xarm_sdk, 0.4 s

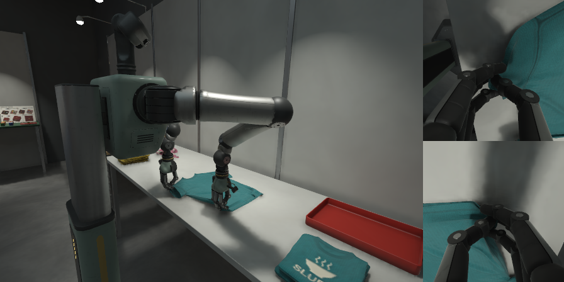R 373 -191 37, 3 0 -100, -100 1 -3, 0, tips 0 -5 142, 23 -11 141, 0 10 149, -23 -8 142. L 281 116 55, 3 0 -100, 100 -9 3, 0, tips 0 4 142, 23 10 141, 0 -10 150, -23 7 141. Base. Camera -240 -783 533, 66 72 -22, 74 -67 1
right.set_servo_cartesian([373.1, -191.1, 37.1, -178.3, -0.1, -90.3])
right.set_gripper_position(0)
right.move_thumb(0.0, -4.9, 142.2)
right.move_index(23.0, -10.7, 140.6)
right.move_middle(0.0, 10.4, 148.7)
right.move_ring(-23.0, -8.0, 141.8)
left.set_servo_cartesian([280.9, 115.6, 54.9, 178.5, -0.1, 84.6])
left.set_gripper_position(0)
left.move_thumb(0.0, 4.5, 142.0)
left.move_index(23.0, 9.8, 141.0)
left.move_middle(0.0, -9.7, 149.8)
left.move_ring(-23.0, 7.5, 141.1)
base.move(0.0, 0.0, 0.0)

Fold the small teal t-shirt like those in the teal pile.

right.set_servo_cartesian([378.1, -191.3, 46.2, -177.4, -0.2, -90.4])
right.move_thumb(0.0, 10.6, 132.9)
right.move_index(23.0, -11.0, 140.4)
right.move_middle(0.0, -8.9, 140.5)
right.move_ring(-23.0, -8.7, 141.4)
left.set_servo_cartesian([287.1, 116.4, 70.2, 178.0, -0.1, 85.4])
left.move_thumb(0.0, -10.9, 132.8)
left.move_index(23.0, 9.2, 140.8)
left.move_middle(0.0, 12.5, 139.6)
left.move_ring(-23.0, 7.9, 140.4)
